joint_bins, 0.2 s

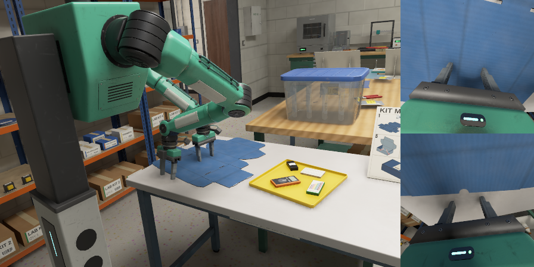R joints 57 7 -109 90 67 -67 93, 347 68 15, -20 4 -98, -5 -100 -3, 60. L joints 74 10 -124 69 86 -50 -33, 584 50 15, 0 0 -100, -99 15 0, 70. Torso joints 825. Base. Camera -438 -880 590, 70 65 -31, 65 -75 -9

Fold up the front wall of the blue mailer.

129 128 129 123 132 129 122 139 127 128 128 126 129 128 126 162 128 128 128 128
